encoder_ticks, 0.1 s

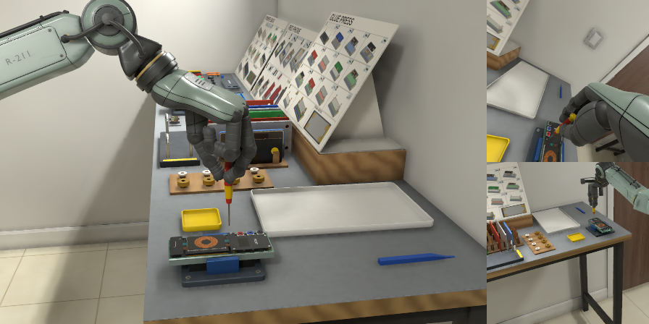R joints 14 2 107 -18 -69 27, 587 -175 151, 12 -7 -99, 76 -64 13, 1, tips 21 45 148, 31 67 150, 8 63 149, -14 51 70. Torso joints 824. Base. Camera 245 -787 425, 49 80 -35, 85 -52 0
2212,2072,3270,1844,1268,2350,1,21,45,148,31,67,150,8,63,149,-14,51,70,824,0,0,2048

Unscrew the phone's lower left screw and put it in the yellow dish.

2148,2104,3232,1695,1181,2562,0,22,51,146,30,61,149,8,63,149,-14,51,70,824,0,0,2048
